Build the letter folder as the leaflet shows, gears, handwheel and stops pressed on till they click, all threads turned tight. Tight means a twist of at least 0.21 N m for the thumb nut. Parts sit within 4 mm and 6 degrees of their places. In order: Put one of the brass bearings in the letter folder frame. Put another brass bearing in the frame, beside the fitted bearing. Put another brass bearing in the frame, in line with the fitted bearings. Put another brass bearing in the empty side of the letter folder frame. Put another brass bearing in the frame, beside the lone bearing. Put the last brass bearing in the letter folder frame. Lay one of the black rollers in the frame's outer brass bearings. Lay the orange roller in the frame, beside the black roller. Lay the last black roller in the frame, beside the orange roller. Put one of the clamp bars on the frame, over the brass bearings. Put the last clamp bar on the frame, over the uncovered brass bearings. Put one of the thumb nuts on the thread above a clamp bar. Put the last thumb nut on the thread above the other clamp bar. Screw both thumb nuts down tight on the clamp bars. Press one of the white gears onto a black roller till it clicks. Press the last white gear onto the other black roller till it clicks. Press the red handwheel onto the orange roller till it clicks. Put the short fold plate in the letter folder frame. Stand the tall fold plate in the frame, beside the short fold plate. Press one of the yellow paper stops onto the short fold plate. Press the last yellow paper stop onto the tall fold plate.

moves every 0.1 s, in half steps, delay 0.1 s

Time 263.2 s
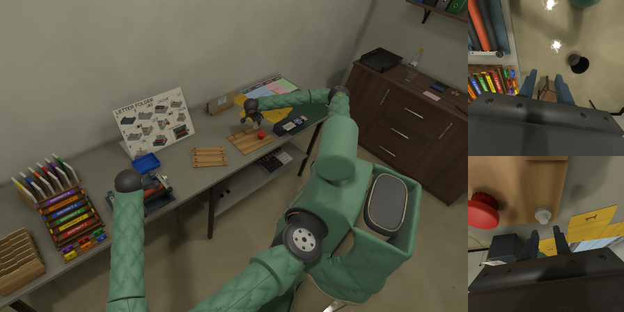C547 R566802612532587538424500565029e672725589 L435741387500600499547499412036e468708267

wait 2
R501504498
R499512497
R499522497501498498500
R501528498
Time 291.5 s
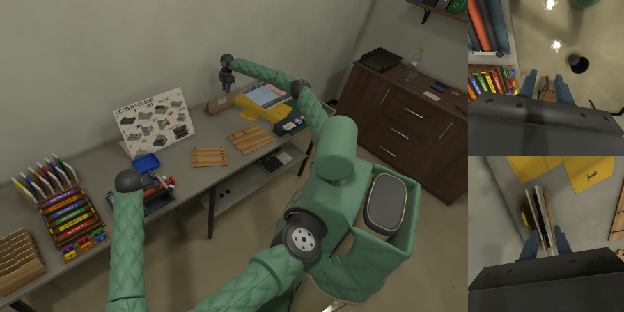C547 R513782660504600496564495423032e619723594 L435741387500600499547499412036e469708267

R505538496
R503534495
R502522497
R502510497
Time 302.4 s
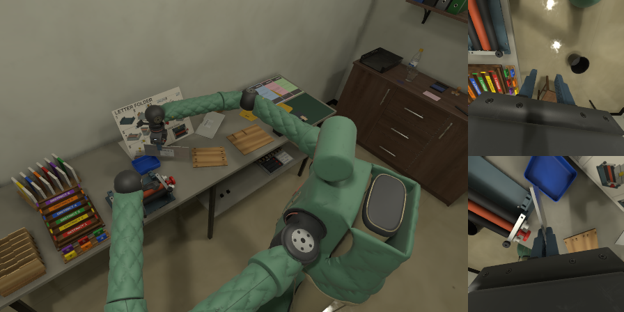C547 R425769500501600499493501600004e536721554 L434741386500600499547499412036e469708267

R411506400501448503500
R410510401501448503500
R409522403501448503500
R415538415501454503500
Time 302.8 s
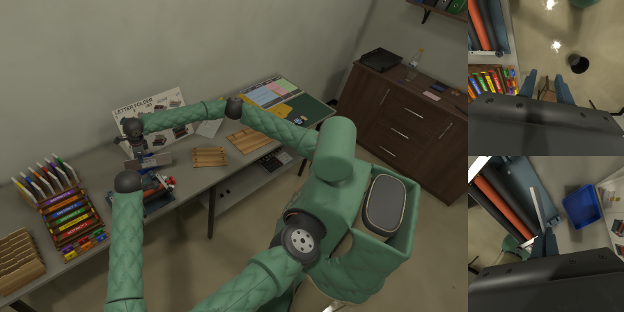C547 R406771478501600499457501590004e518721531 L434741386500600499547499412036e469708267

R435556436502464501500
R456566458502476501500
R480556484
R495538497499496502500
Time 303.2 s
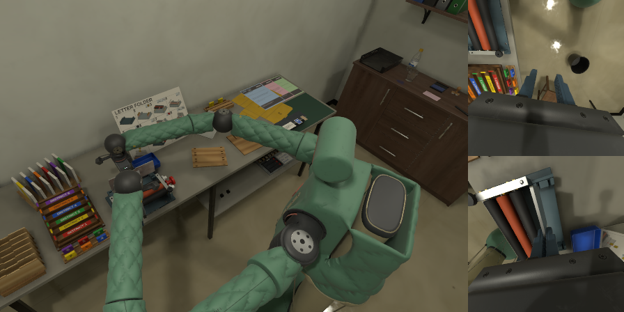C547 R393785465501600500436500577004e510727516 L434742386501600499547499411036e468707268

R504514505
hold
R502496501
R502496501
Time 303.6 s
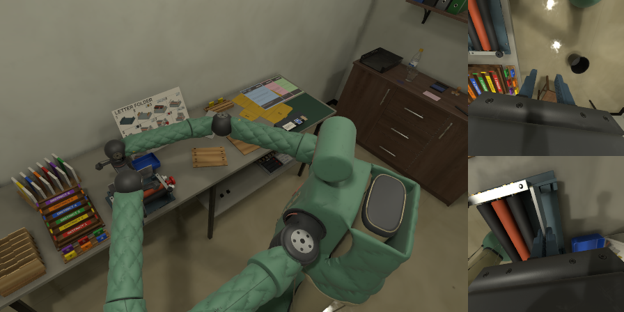C547 R393787466500600500436500577004e510728516 L435741387500600499547499412036e469707267

hold
hold
R505494503
R507494505
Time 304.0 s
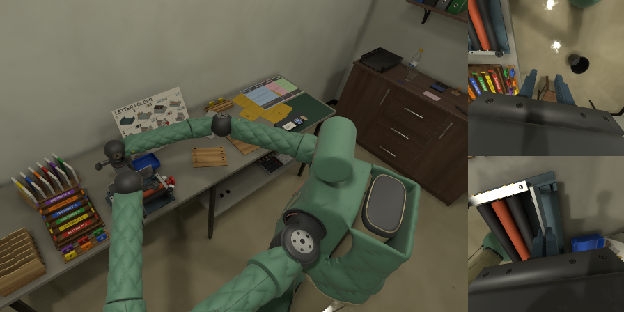C547 R393787466500600500436500577004e510728516 L434742386501600499547499412036e468708268

hold
hold
hold
R502496501499500502500
R502496501498500506500
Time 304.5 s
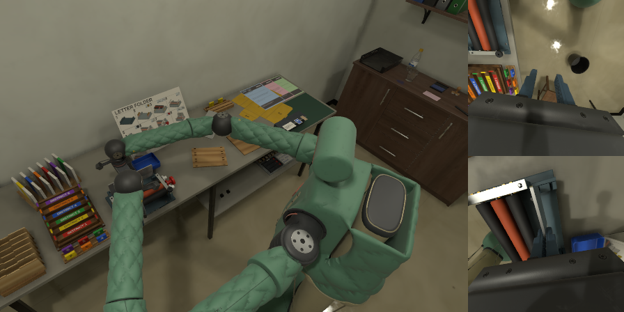C547 R393787466500600499436500577004e511728516 L434741386500600499547499412036e468708268

R502500501498500506500
R503504502498500503500
R506508502
R506508502
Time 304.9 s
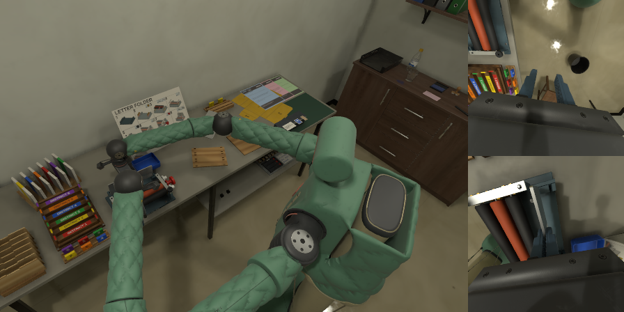C547 R393789467497600498436500577004e512730519 L434741387500600499547499412036e468708268

R504512501
R504518501501500498500
R503524499502500497500
R503526499505500496500
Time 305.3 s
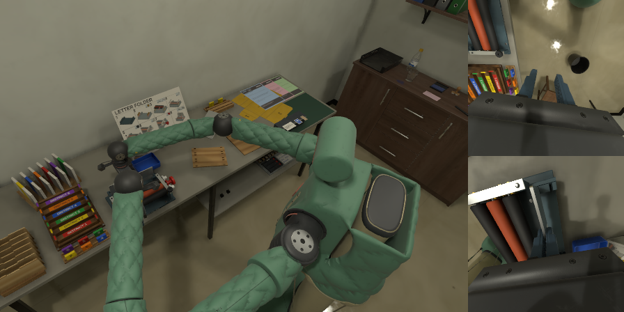C547 R393793466498600498436500577004e511732517 L434741386500600499547499412036e468708268

R501524498
R502518501
R503508502501500498500
R503500502
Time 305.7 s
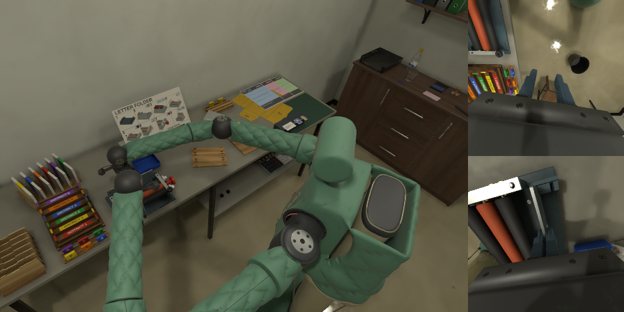C547 R393798466499600500436500577004e511733515 L434742386501600499547499412036e468708268

hold
hold
R502498501500500500510
R503498499500500500506
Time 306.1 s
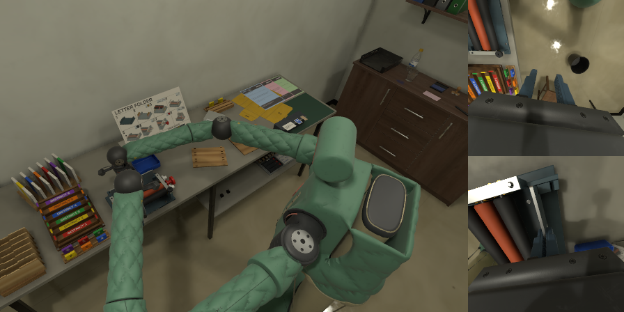C547 R393798466500600500436500577010e511734515 L434741386500600499547499412036e468708268

hold
R504496501
R503488502
R504476501
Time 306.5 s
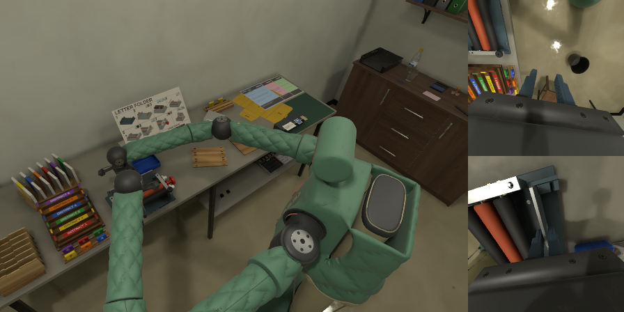C547 R393798466500600500436500577010e511733515 L434741386501600499547499412036e468708268

R506452502
R508424506
R524406521500504500540
R548402540501510498540
